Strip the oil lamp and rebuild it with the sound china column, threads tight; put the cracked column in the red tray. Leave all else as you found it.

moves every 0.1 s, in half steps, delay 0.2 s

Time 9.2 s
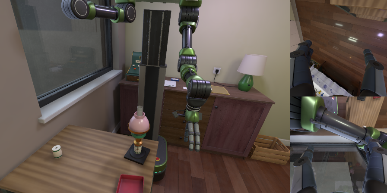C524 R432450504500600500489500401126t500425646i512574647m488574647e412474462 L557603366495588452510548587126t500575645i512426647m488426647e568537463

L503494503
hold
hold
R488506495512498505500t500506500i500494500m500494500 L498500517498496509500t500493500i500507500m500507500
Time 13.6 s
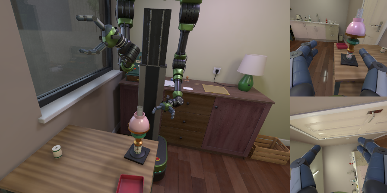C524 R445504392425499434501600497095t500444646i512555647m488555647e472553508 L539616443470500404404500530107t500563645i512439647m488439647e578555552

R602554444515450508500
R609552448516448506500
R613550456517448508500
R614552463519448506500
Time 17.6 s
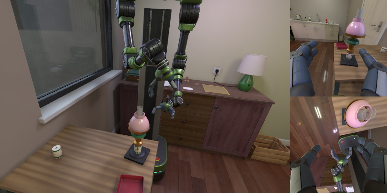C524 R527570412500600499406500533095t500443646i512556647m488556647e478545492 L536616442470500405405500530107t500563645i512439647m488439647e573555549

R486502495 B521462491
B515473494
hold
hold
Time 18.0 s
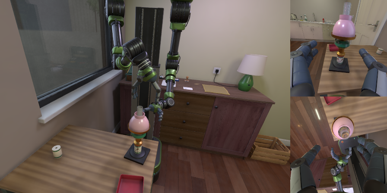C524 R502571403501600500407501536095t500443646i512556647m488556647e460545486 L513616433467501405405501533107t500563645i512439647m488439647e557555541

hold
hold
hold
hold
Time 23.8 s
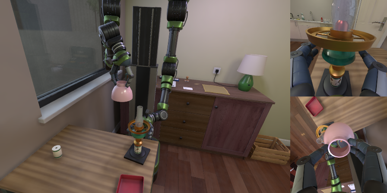C524 R476557413500600500417500555046t500468645i512531646m488532646e450549494 L502624405467500406406500533106t500562645i512439647m488439647e550557505

R421594531500518500500
R421594531501518501500
R421594531500518503500
R421594531499518501500
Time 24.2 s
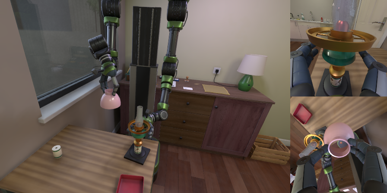C524 R458575419501600500426501567046t500468645i512531646m488532646e444555512 L503624405467500406406500533106t500562645i512439647m488439647e551557505

R424594531499518501500
R424594531500518500500
R424594531499518501500
R421596531499520501500
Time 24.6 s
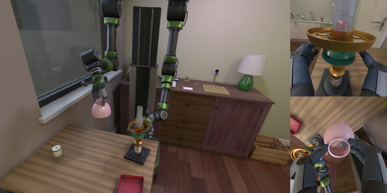C524 R445590424501600500433500574046t500468645i512531646m488532646e443557520 L503624405467500406406500533106t500562645i512439647m488439647e551557505

R421596531499520501500
R422594529501518501500
R422592529501518501500
R425594529499518501500
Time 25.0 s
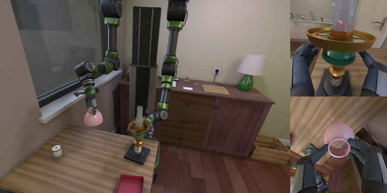C524 R429611430501600500444500583046t500468645i512531646m488532646e443557528 L503624405467500406406500533106t500562645i512439647m488439647e550557505

R429596527499516501500
R440598524499514501500
R461588516
R482578508499506501500
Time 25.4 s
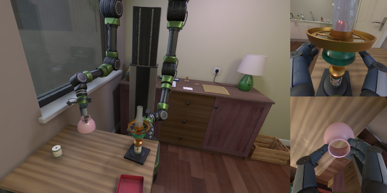C524 R417626434501600500452500588046t500468645i512531646m488532646e442557528 L503624405467500405405500533106t500562645i512439647m488439647e550557505

R496558504
R500542503
R501520501
R501508501
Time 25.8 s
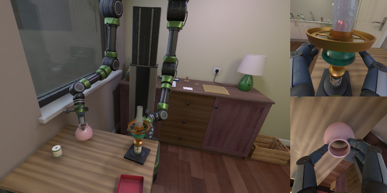C524 R411642436501600500456500590046t500468645i512531646m488532646e440557524 L502624405467500405405500533106t500562645i512439647m488439647e550557505

hold
hold
hold
Rt500505499i500495499m500495499 Lt500491500i500508500m500508500
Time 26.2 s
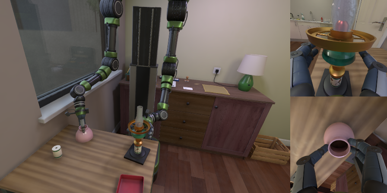C524 R411644436500600500456500590046t500468645i512531646m488532646e440557524 L503624405467500405405500533106t500562645i512439647m488439647e550557505

R500494503t500499500i500499500m500499500 L501500501t500488500i500512500m500512500
R501472501t500498500i500502500m500502500 Lt500488500i500512500m500512500
R501442501t500498500i500503500m500503500 Lt500488500i500512500m500512500
R501408501t500497500i500504500m500504500 Lt500488500i500512500m500512500
R501388501t500493500i500508500m500508500 Lt500496500i500502500m500502500
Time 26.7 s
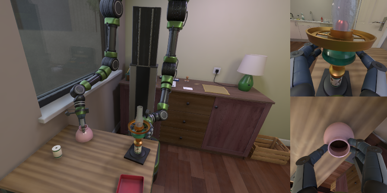C524 R412642436500600500456500590049t500466645i512532646m488533646e441557526 L503624405467500405405500533083t500550645i512450647m488450647e550557504

R501376501t500492500i500508500 Lt500484499i500509500m500509500
R504372501 Lt500468493i500520497m500522497
R508372500503498500500 Lt500457487i500530494m500532494
R517374496503496500500 Lm500533493
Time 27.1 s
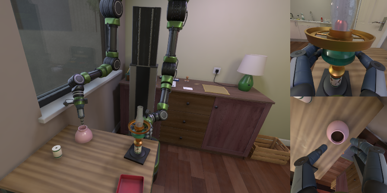C524 R411621436500600499456501590063t500459645i512539646m488540647e443557529 L502624405467500406406500533071t500545645i512459647m488456647e550557504

R529376492500492500500 Lt500455484i500532492m500539490
R540380488500490500500
R556388483500486500500 Lt500456485
R570396477500484500500 Lt500457486i500530493m500538491
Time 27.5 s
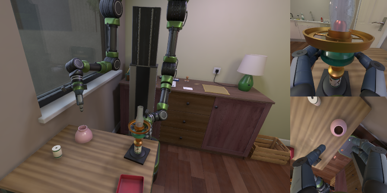C524 R414601435500600500454500589066t500457645i512541646m488541646e442557528 L502624405467500406406500533067t500543645i512461646m488456647e550557504

R585410472501480499500
R598424467501478499500 Lt500458487i500529493m500537491
R607440465501476499500
R616456462500474500500
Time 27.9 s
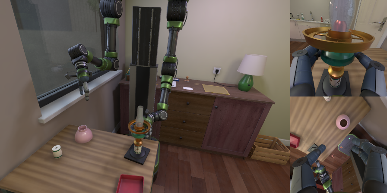C524 R428580430500600500444500583066t500457645i512541646m488541646e441557521 L502624405467500406406500533067t500543645i512461647m488456647e550557504

R620470460500472500500
R620480460500472500500
R621488459499472499500
R621494459500472497500
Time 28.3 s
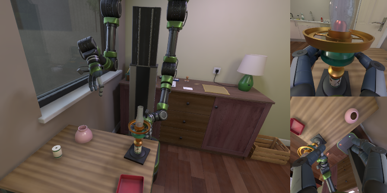C524 R448573423499600500431499572066t500457645i512541646m488541646e443555511 L502624405467500406406500533067t500543645i512461647m488456647e550557504

R623498460500472497500
R623498460499472499500
R623498460499470499500
R621498459499470499500
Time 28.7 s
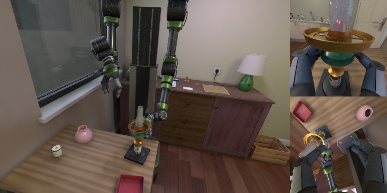C524 R470572415500600501419499559066t500457645i512541646m488541646e448552502 L502624405467500406406500533067t500543645i512461647m488456647e550557504

R620500460499472499500
R613502462499474499500
R591518472499480499500
R563532481500486500500
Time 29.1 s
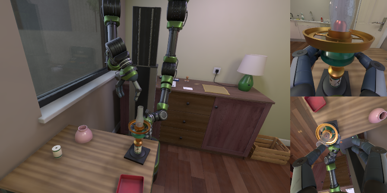C524 R489572408500600500411500545066t500457645i512541646m488541646e454549494 L502624405467500406406500533067t500543645i512462647m488456647e550557504

R531530493
R513514498
hold
R500500503499500499500
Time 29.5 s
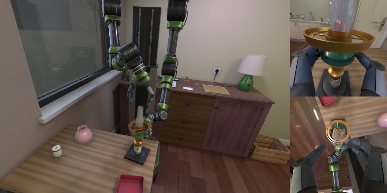C524 R502577404499600501407499536066t500457645i512541646m488541646e459545488 L502624405467500406406500533067t500543645i512462646m488456647e550557504

hold
R500502503t500505500i500496500m500496500 Lt500459488i500528494m500536492
R501518501i500495500m500495500
R501538501t500505500m500495500
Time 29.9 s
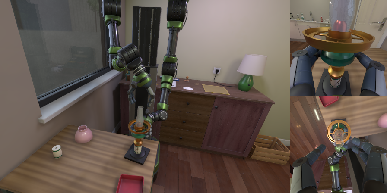C524 R503577404500600500406500535066t500457645i512541646m488541646e459546489 L502624405467500406406500533067t500543645i512462646m488456647e550557504

R501554501t500505500i500495500m500495500
R500558503t500505500i500495500m500495500
R500556503t500505500i500495500m500495500
R501550501t500505500i500495500m500495500
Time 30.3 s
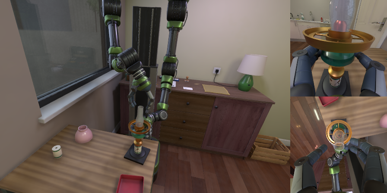C524 R503584404500600500406500535055t500464645i512536646m488536646e458546490 L502624405467500406406500533067t500543645i512462647m488456647e550557504

R501532501t500504500i500495500m500495500
Rt500504500i500495500m500495500
Rt500504500i500495500m500495500
Rt500504500i500495500m500495500
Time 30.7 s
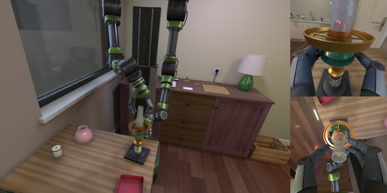C524 R502592404500600500406500535045t500468645i512531646m488531647e458547491 L502624405467500406406500533067t500543645i512462647m488456647e550557504

Rt500504500i500495500m500495500
Rt500504500i500496500m500495500
Rt500504500i500496500m500495500
Rt500504500i500496500m500495500
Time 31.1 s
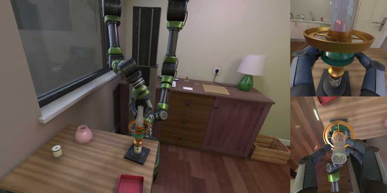C524 R502593404500600500406500535035t500473645i512525646m488525647e458547491 L502624405467500406406500533067t500543645i512462647m488456647e550557504

Rt500504500i500496500m500495500
Rt500504500i500496500m500499500
Rt500499500i500496500
Ri500496500
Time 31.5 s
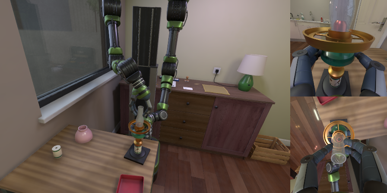C524 R502593404500600500406500535025t500478645i512520646m488521647e458547491 L502624405467500406406500533067t500543645i512462647m488456647e550557504

Ri500496500
Ri500495500
Ri500495500
Rt500510497i500493497m500492497
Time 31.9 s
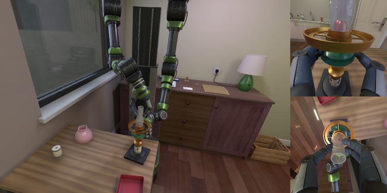C524 R502593404500600500406500535025t500476645i512516647m488521647e458547491 L502624405467500406406500533067t500543645i512462647m488456647e550557504

Rt500518494i500489495m500486495
Rt500514495i500492496m500489496
Rt500515494i500491496m500487496
R503498503t500518493i500488495m500484494
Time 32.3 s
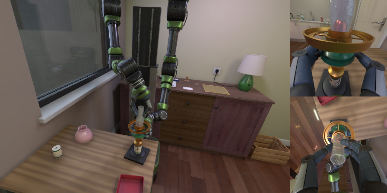C524 R502593404500600500406500535019t500479644i512513646m488519646e458547491 L502624405467500406406500533067t500543645i512462647m488456647e550557504

Rt500519492i500487494m500483493
Rm500482494
hold
Ri500488495
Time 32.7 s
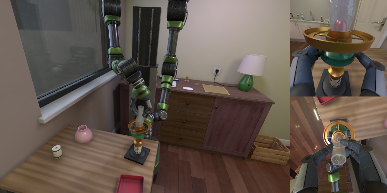C524 R503593404500600500406500535019t500480644i512513645m488520646e458547491 L502624405467500406406500533067t500543645i512462647m488456647e550557504

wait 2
R501492501
R501486501
R503482500
R501480501
R503478503t500519492i500487494m500480492
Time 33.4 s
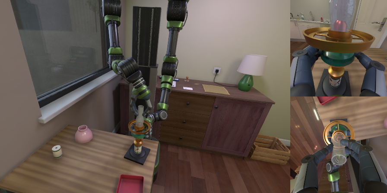C524 R503592404500600500406500535019t500480644i512512645m488520646e458547491 L502624405467500406406500533067t500543645i512462647m488456647e550557504

R503472503t500522490i500484493m500478491
R501466501t500525488i500482492m500476489
R501460501t500526488m500474489
R501470501t500525488
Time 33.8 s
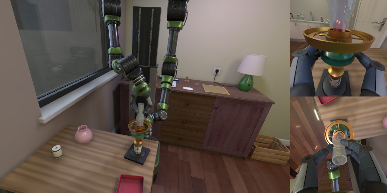C524 R503588404500600500406500535018t500480644i512512645m488520646e458547491 L502624405467500406406500533067t500543645i512462647m488456647e550557504

Ri500482491
hold
hold
R496472504
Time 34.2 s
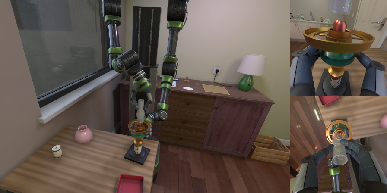C524 R503583404500600500406500535018t500481643i512512645m488520646e459546490 L502624405467500406406500533067t500543645i512462647m488456647e550557504

R488446511
R462438527503506500500
R434454546503512500500
R414480559504516501500
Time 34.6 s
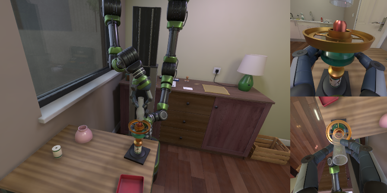C524 R501577404500600500407500536017t500481643i512512645m488520646e458546490 L502624405467500406406500533067t500543645i512462647m488456647e550557504

R407506564504516501500
R415538561504514501500
R426566552504512501500
R444590541504510501500i500483492m500473487
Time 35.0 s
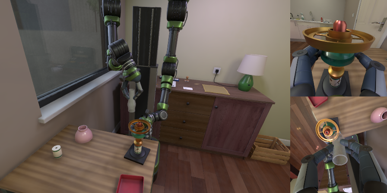C524 R488574413500600501410500543017t500481643i512512645m488520646e453551498 L502624405467500406406500533067t500543645i512462647m488456647e550557504

R456604530501508501500
R466610526501506501500
R469610526500506500500
R469610526500506500500
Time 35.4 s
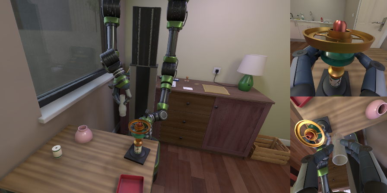C524 R475591421500600504413498550017t500481643i512512645m488520646e447555512 L502624405467500406406500533067t500543645i512462647m488456647e550557504

R466612526500506500500
R467610524501506501500
R467610524501506501500
R473608521
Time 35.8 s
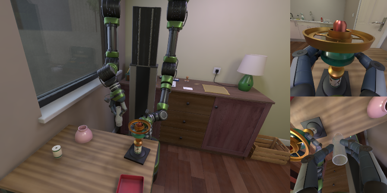C524 R470609425501600504415498552017t500481643i512512645m488520646e445556518 L502624405467500406406500533067t500543645i512462647m488456647e550557504

R478606518500504500500
R486590512
R495574506
R500554503
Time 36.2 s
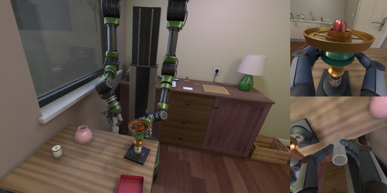C524 R464632429501600506417498555017t500481643i512512645m488520646e445557520 L502624405467500406406500533067t500543645i512462647m488456647e550557504

R501538501499500501500
R501518501
hold
hold
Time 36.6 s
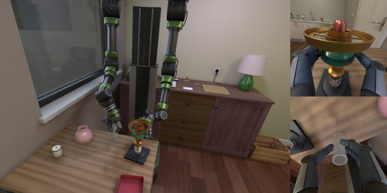C524 R463642429500600505417497555017t500481643i512512645m488520646e445556518 L502624405467500406406500533067t500543645i512462647m488456647e550557504

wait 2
Rt500513496i500491497m500486495
Rt500501500i500499500m500499500
Rt500499500i500501500m500501500
Rt500498500i500503500m500503500
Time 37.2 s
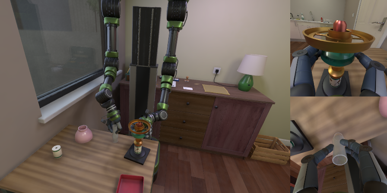C524 R463643429500600505417497555018t500481643i512512645m488520646e445556518 L502624405467500406406500533067t500543645i512462647m488456647e550557504

R501500501t500497500i500503500m500503500
Rt500495500i500510500m500504500
Rt500493501i500511501
Rt500496501
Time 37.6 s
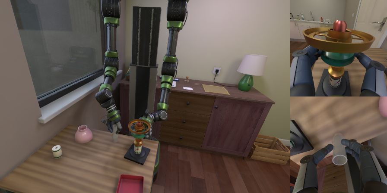C524 R463642429500600505417497555024t500478644i512515646m488523647e445556518 L502624405467500406406500533067t500543645i512462647m488456647e550557504

hold
Rm500501500
R501486501
R501462501i500501500
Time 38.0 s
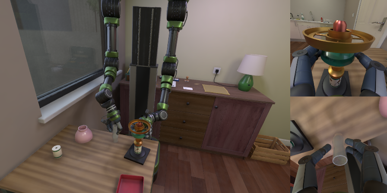C524 R463643429500600505417497555036t500472645i512525646m488526647e445556518 L502624405467500406406500533067t500543645i512462647m488456647e550557504

R501432501
R501406501
R503390503
R504382501
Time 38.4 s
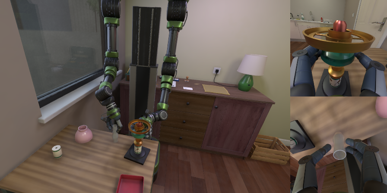C524 R463637429500600505417498555036t500472645i512526646m488526647e445557520 L502624405467500406406500533067t500543645i512462647m488456647e550557504

R508380497
R518384492500498500500
R534392480500494500500
R555406466500490500500
